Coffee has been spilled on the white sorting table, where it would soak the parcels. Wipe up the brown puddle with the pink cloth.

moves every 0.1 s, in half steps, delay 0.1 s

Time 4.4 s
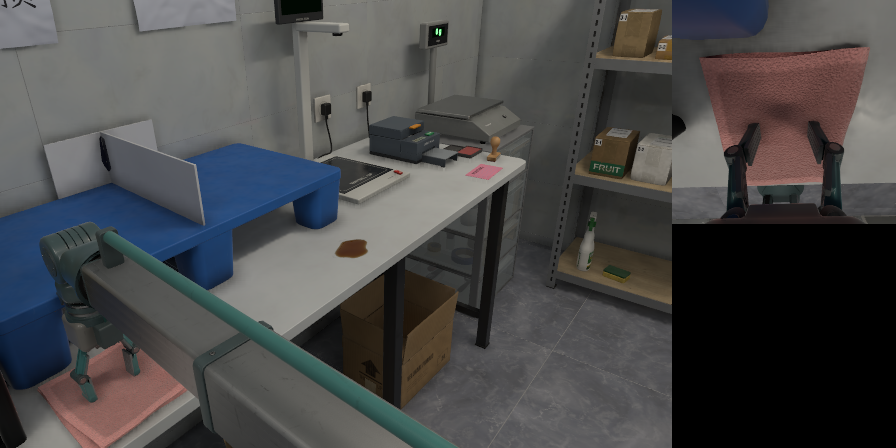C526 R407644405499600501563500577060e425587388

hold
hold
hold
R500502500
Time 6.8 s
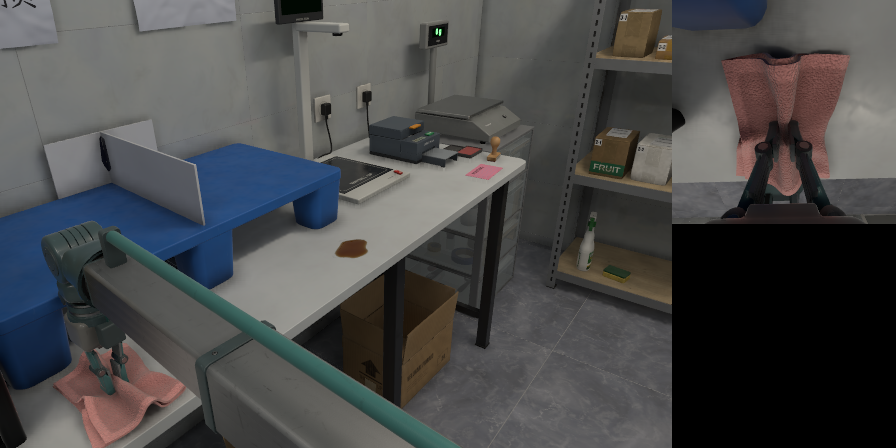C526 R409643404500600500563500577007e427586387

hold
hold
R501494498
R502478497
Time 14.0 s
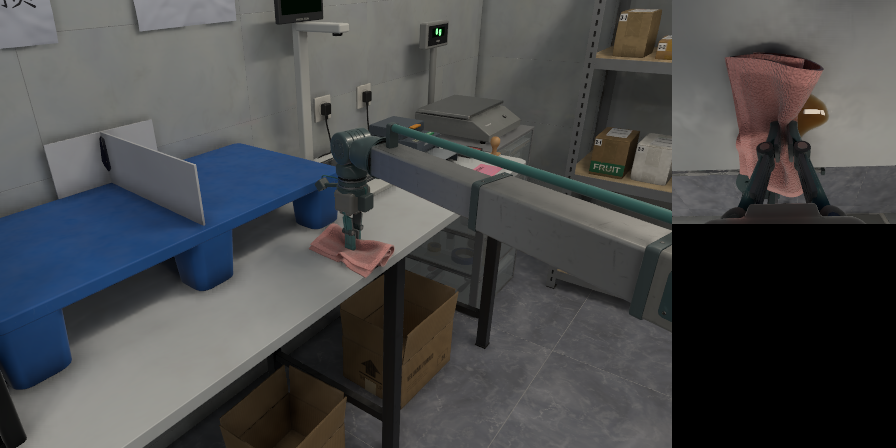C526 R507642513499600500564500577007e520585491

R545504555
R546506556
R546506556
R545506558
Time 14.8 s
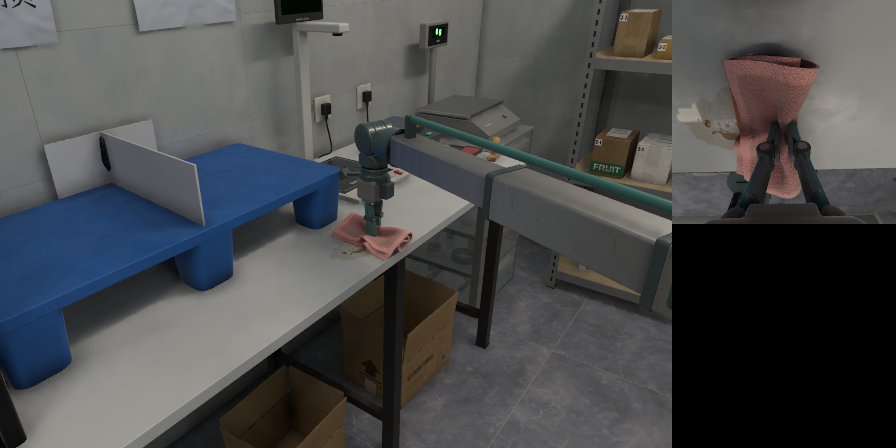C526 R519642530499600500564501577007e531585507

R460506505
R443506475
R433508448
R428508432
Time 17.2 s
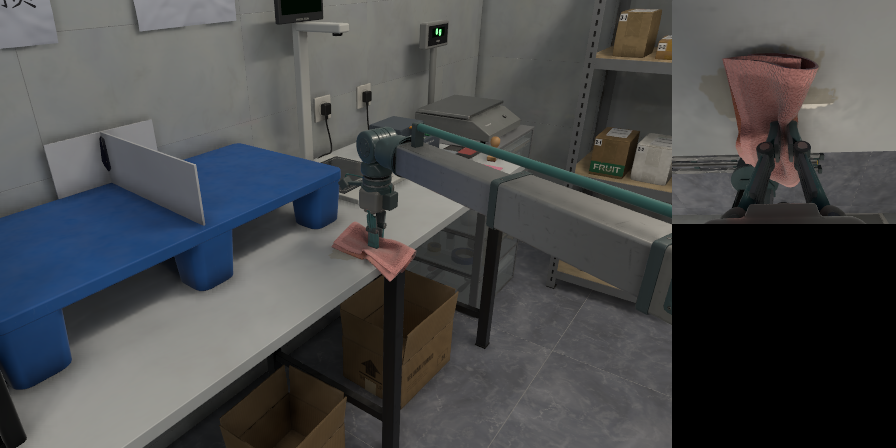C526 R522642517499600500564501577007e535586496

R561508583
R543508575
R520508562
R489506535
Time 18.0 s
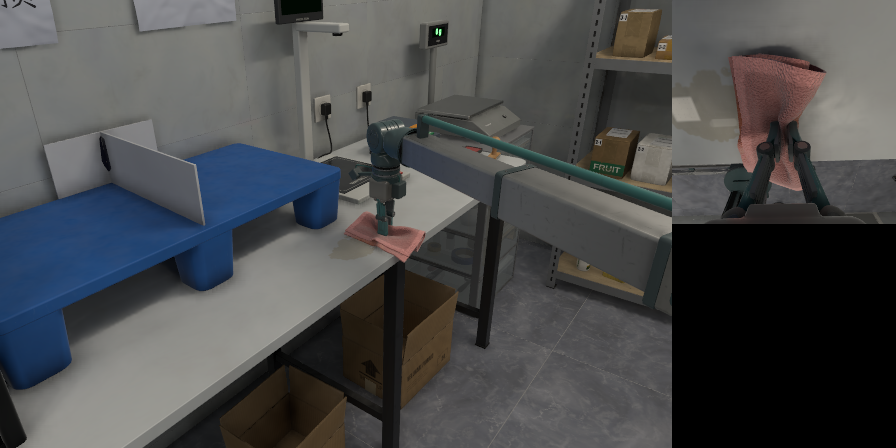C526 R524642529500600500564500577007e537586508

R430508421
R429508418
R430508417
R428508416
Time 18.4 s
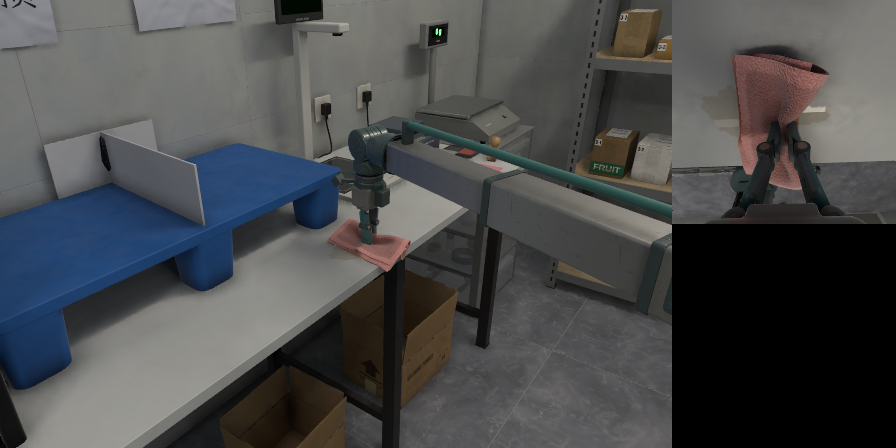C526 R514642517500600501564500577007e528586497

R430508417
R430508417
R430508417
R431508415
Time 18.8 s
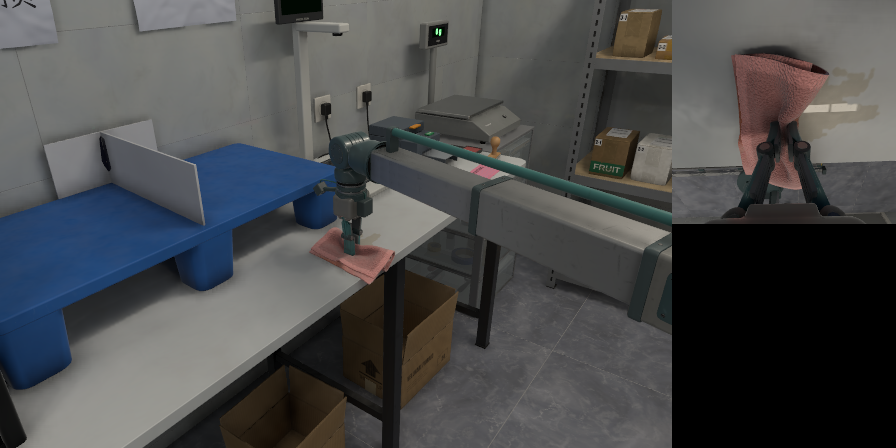C526 R504642505500600501564499577007e519586486

R431508415
R436508422
R444508432
R458508449
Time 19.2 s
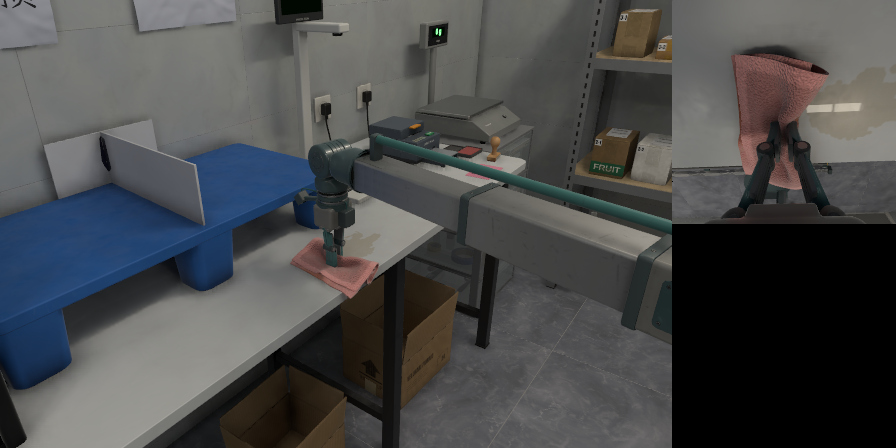C526 R493642492500600501564499577007e509586472

R472508468
hold
hold
hold
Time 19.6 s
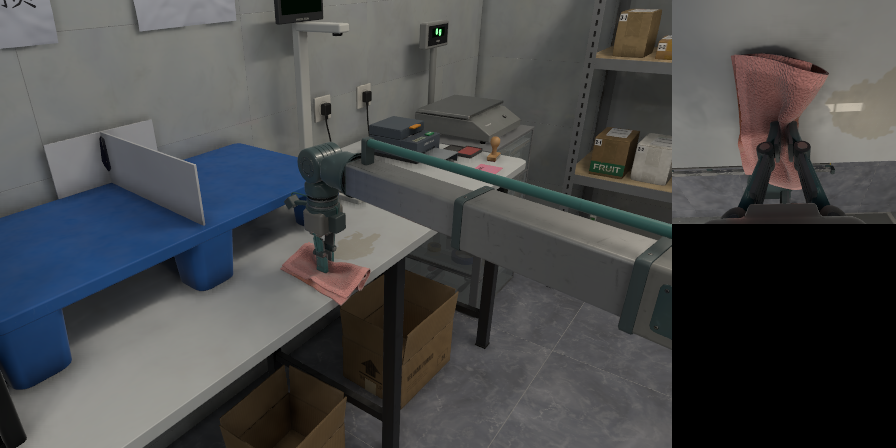C526 R490642488500600501564500577007e506586469

R496508495
hold
R495498493
R492482491
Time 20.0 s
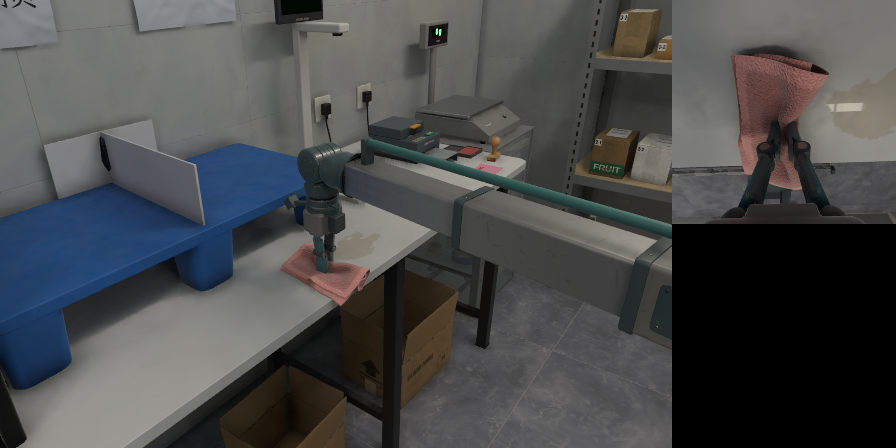C526 R490642488500600501564500577007e506585469

R485456482
R476426473
R462408458
R441406437
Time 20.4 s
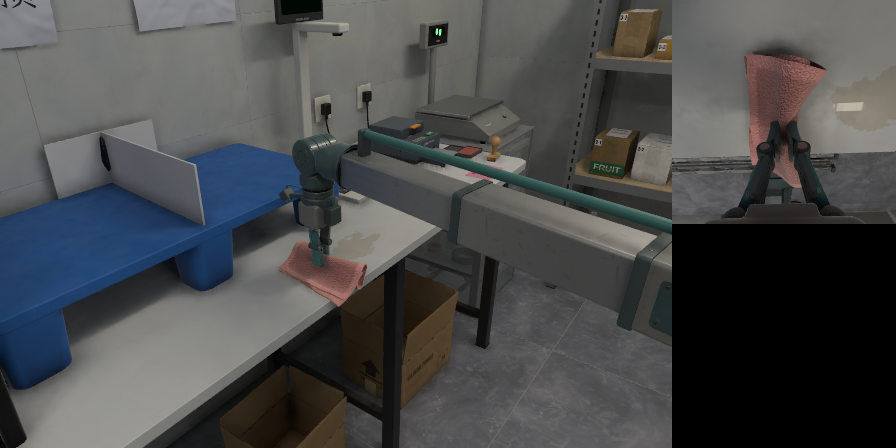C526 R487633485500600500564500577007e503577466

R421426421
R408450407
R399474399
R393488396
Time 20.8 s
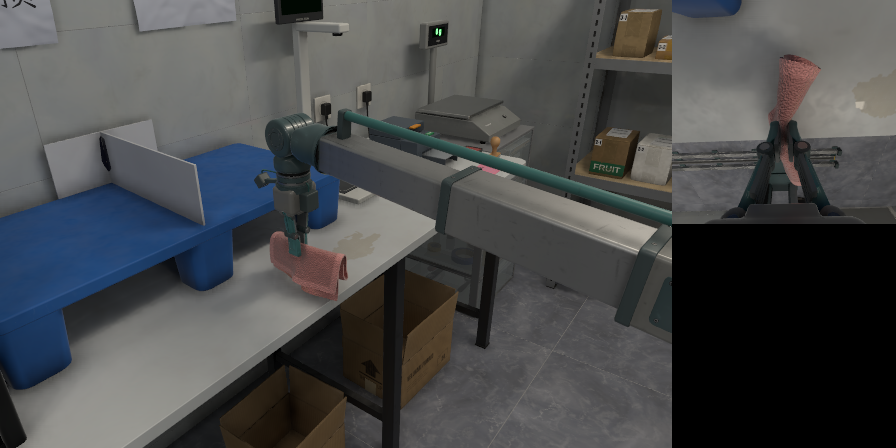C526 R476624473500600501564500577007e495570457

R392496395
R392498395
R392500395
R393500393
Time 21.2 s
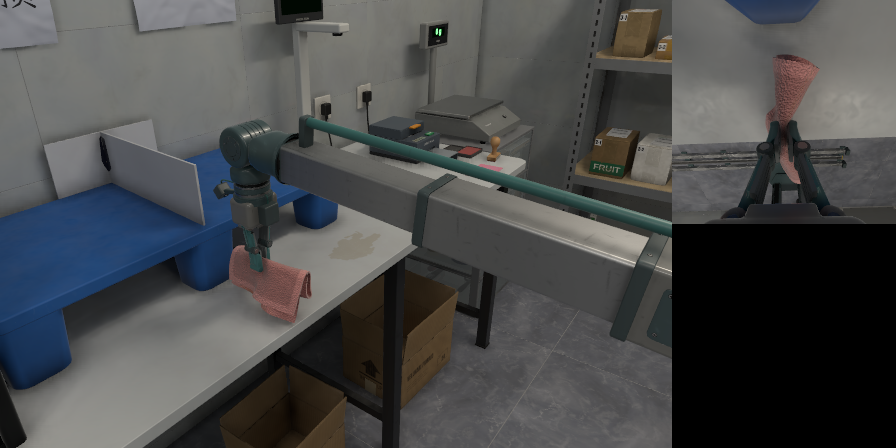C526 R457623455500600501564500577007e476568439

R393500393
R393500393
R392500395
R392500395
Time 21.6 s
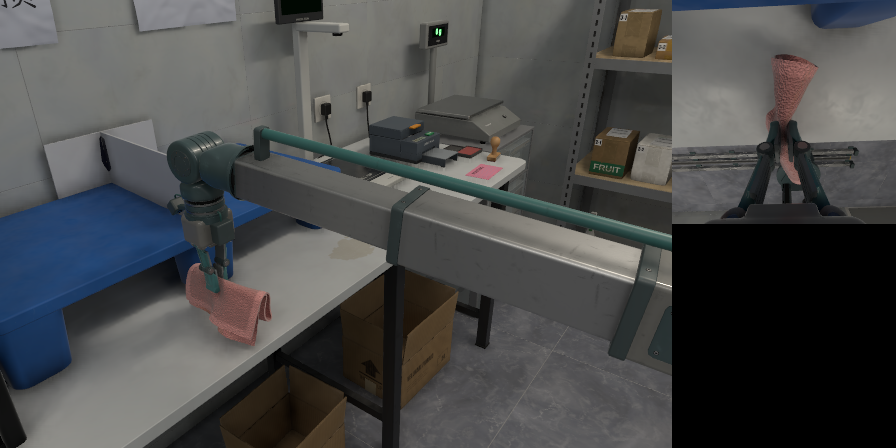C526 R442623440500600501564500577007e465568428

R392502395
R394508394
R395520397
R400540400
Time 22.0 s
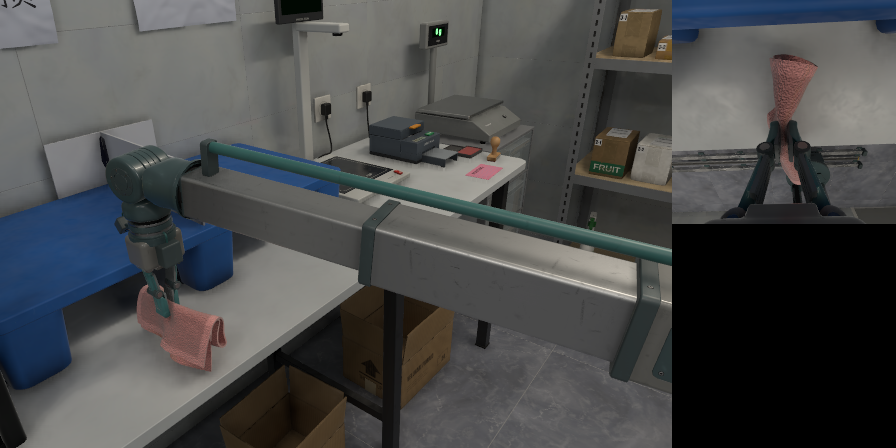C526 R425623423500600501564500577007e449568414

R412560409
R425576421
R445578439
R460570457
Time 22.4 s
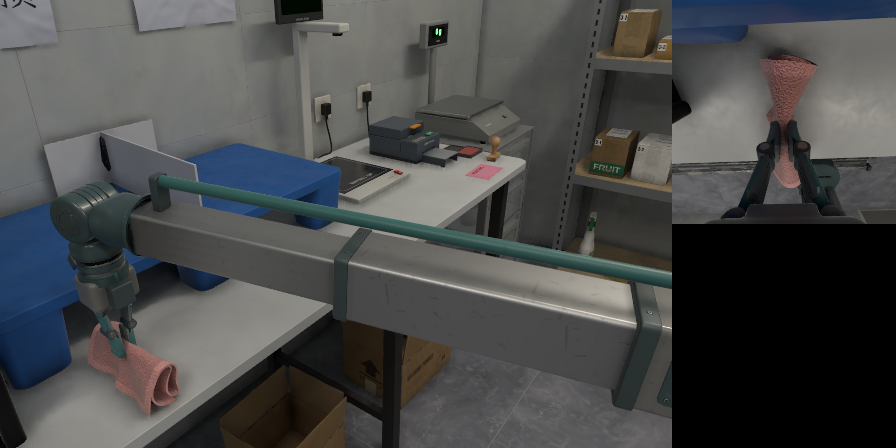C526 R411633409500600501564500577007e435575401

R476550473
hold
R495512493
hold
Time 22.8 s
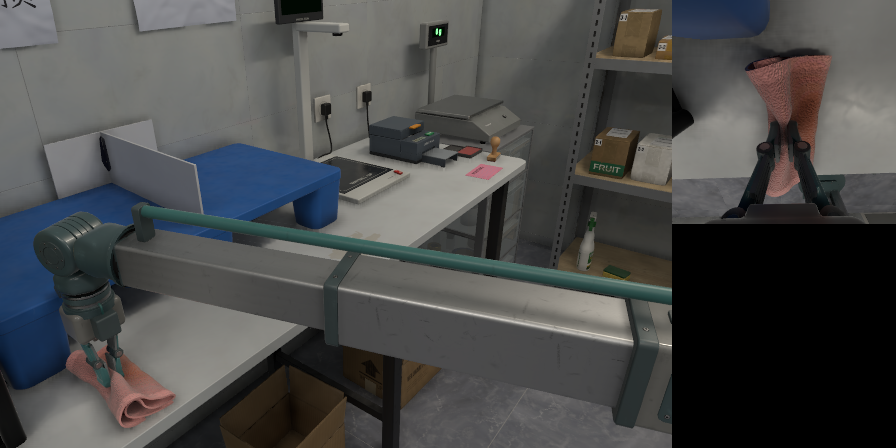C526 R407640405500600500564500577007e431583396

hold
hold
hold
R500500500500500500540
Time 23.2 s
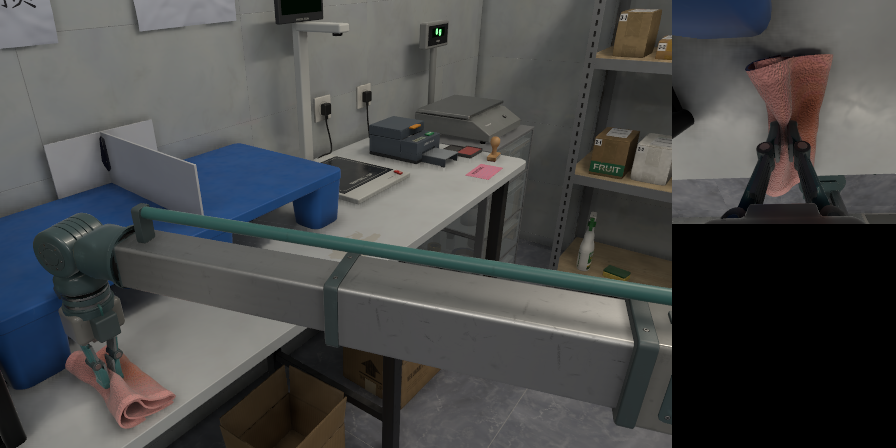C526 R407640405500600500564500577007e431584395

R500498500500500500540
R500496500500500500540
R500494500500500500540
R500492500500500500537
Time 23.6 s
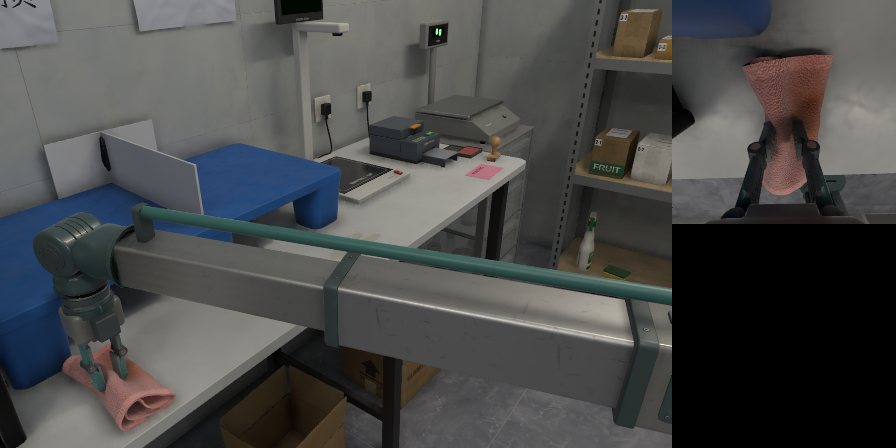C526 R407640405500600500564500577036e431583395

R500488500
R500478500
R500462500
R500438500
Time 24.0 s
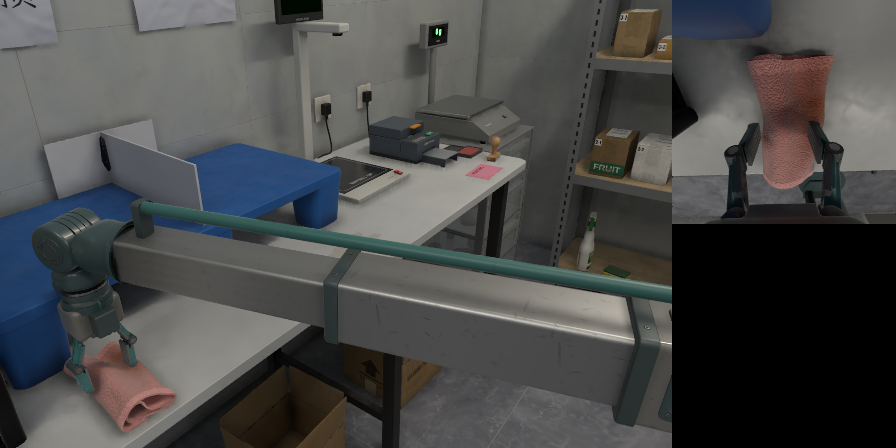C526 R407637405500600500564500577060e431581395

R504414498
R513396489
R526384478
R547388462
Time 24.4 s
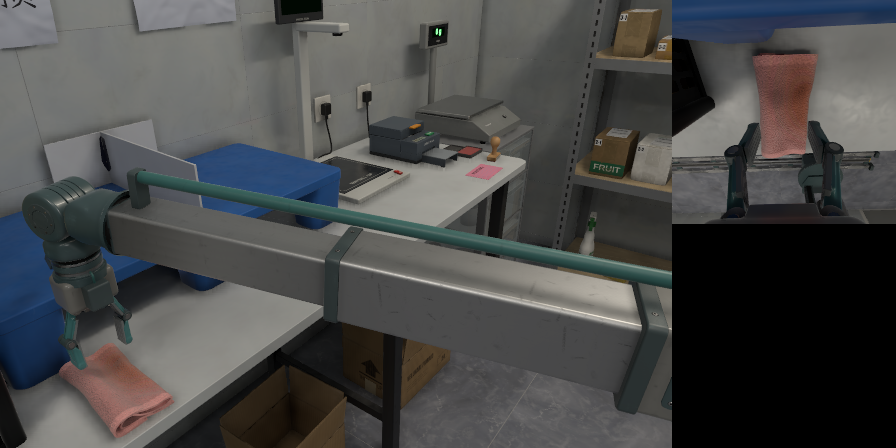C526 R409622403500600500564500577060e432567394

R561396449
R569416443
R569434443
R560452451
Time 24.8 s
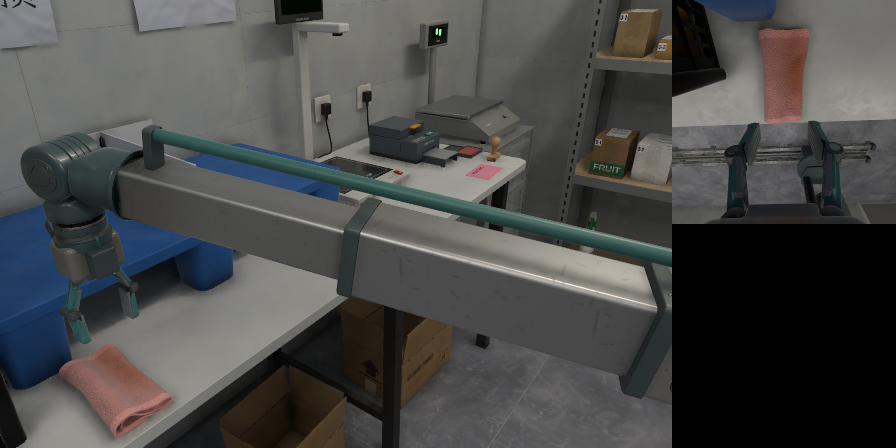C526 R417609396499600500564500577060e439557389

R545466461
R527480476
hold
R505496496
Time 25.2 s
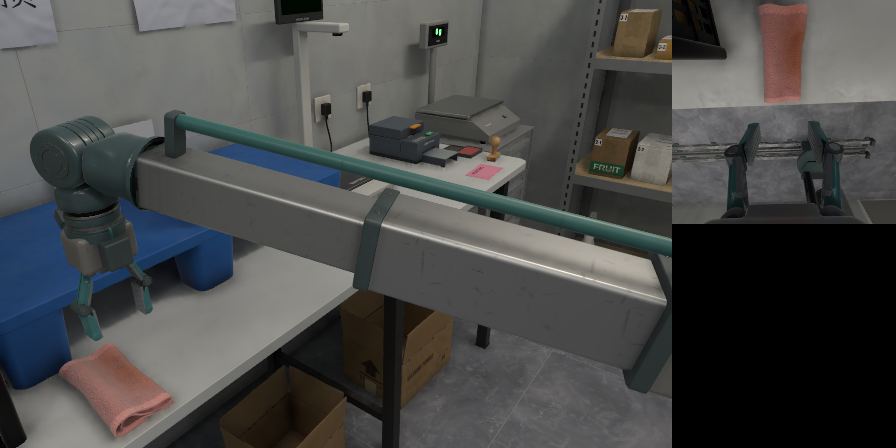C526 R424603390500600500564500577060e448551382

hold
hold
hold
hold
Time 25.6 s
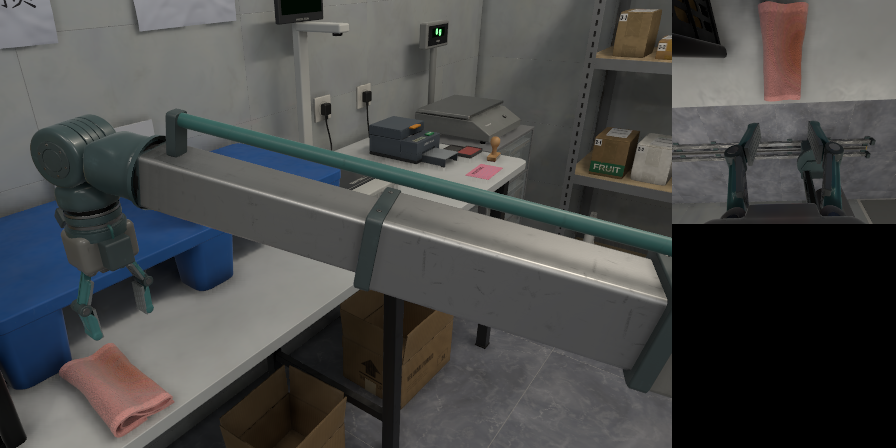C526 R425603390500600500564500577060e448550382

hold
hold
hold
hold
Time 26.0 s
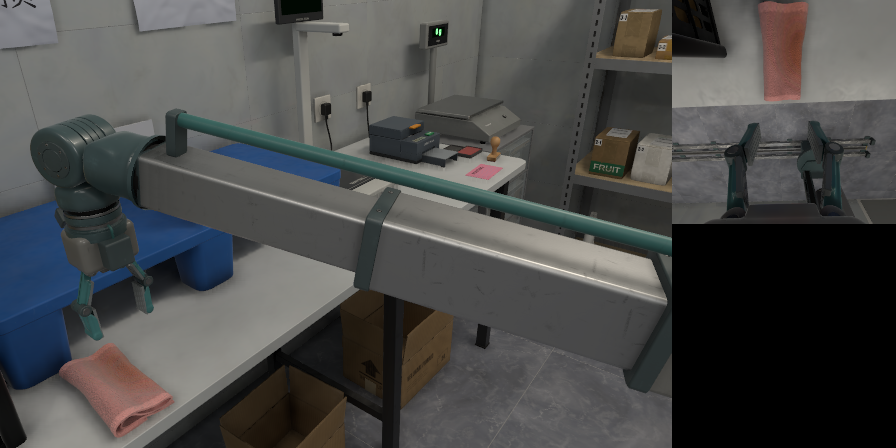C526 R425603390500600500564500577060e448550382

hold
hold
hold
hold
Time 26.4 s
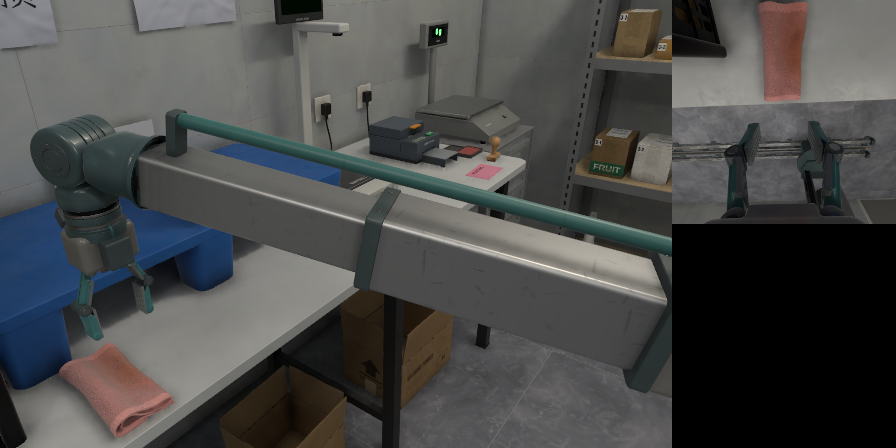C526 R425603390500600500564500577060e448551382

hold
hold
hold
hold
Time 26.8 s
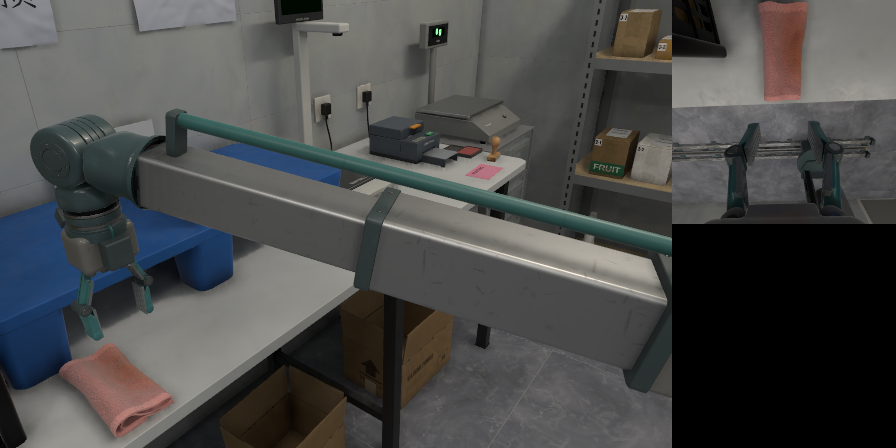C526 R425603390500600500564500577060e448551382

done
